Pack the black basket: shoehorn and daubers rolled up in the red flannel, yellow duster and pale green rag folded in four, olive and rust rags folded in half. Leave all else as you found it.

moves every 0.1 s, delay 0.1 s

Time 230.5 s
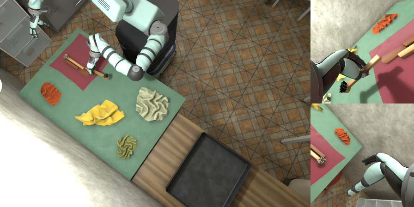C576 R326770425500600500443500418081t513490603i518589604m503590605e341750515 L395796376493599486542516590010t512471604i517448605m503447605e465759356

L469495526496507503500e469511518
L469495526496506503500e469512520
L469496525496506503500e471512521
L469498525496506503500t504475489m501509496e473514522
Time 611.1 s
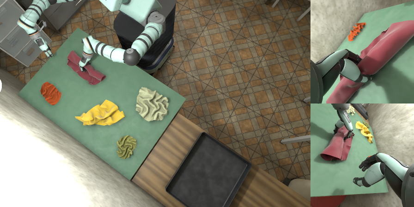C576 R332789401500600500542500409031t512518604i518561605m503561605e329771489 L383810385500600500564500577030t513486605i518443606m503443607e465748372

Lt501482496i499512496m500508497
Lt501480496i499513496
Lt501481496
hold
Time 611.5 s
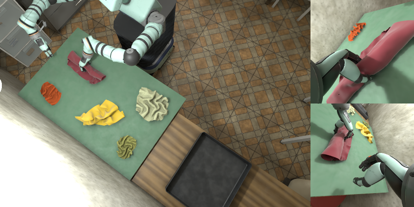C576 R332789401500600500542500409031t512518604i518561605m503561605e329771489 L383810385500600500564500577028t513485605i518444606m503444606e465748372

hold
hold
hold
hold
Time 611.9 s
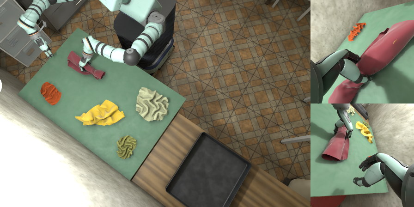C576 R332789401500600500542500409031t512518604i518561605m503561605e329771489 L383809385500600500564500577026t513484605i517445606m503445606e465748372

hold
hold
hold
hold
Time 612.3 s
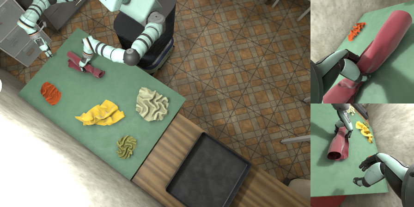C576 R332789401500600500542500409031t512518604i518561605m503561605e329771489 L383810385500600500564500577019t513480604i517449605m503447605e465748372

Lt501486497m501505499
Li500509498
hold
Lt501485496i500510497m500505498
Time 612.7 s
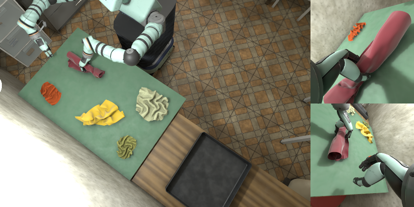C576 R332789401500600500542500409031t512518604i518561605m503561605e329771489 L383810385500600500564500577019t513480605i518449605m504448605e465748372

Lm500506498
hold
hold
Lt501486497i499507498m500503499
Lt500497499i500495500m500493500
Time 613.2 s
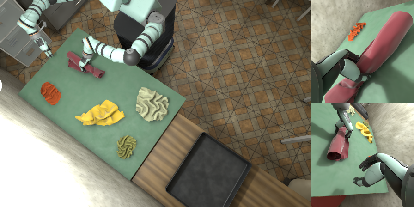C576 R332789401500600500542500409031t512518604i518561605m503561605e329771489 L383810385500600500564500577018t513480605i518450605m504448605e465748372

Lt500511500i500481501m500484501
L501498500t500518500i500476500m500481500
L501497500t500518500i500480500m500483500
Lt500510500i500490499m500489499
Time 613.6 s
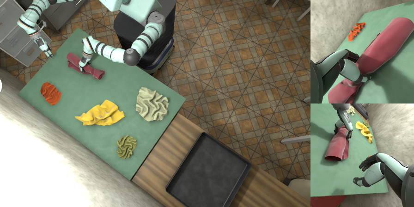C576 R332789401500600500542500409031t512518604i518561605m503561605e329771489 L382810385500600500564500577047t513491605i518430606m504432606e465748372

hold
hold
L502497501
L502496501
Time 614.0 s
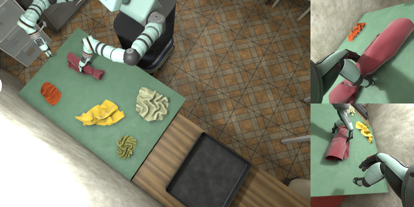C576 R332789401500600500542500409031t512518604i518561605m503561605e329771489 L383809385500600500564500577060t513497605i518424605m504424605e465748372

L501495500
L501493500
L501486501
L501480501
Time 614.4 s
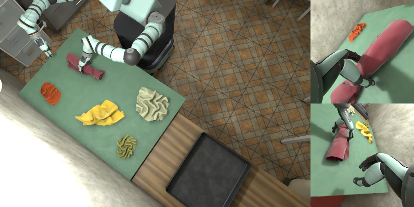C576 R332789401500600500542500409031t512518604i518561605m503561605e329771489 L383807385500600500564500577060t513497605i518424605m504424605e465746372

L503477502
L504475504
L505476506
L506478508
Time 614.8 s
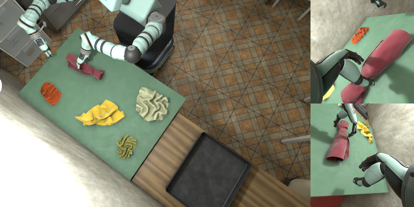C576 R332789401500600500542500409031t512518604i518561605m503561605e329771489 L383797386500600500564500577060t513497605i518424605m504424605e467741374

L506481508
L506484507
L504490504
hold
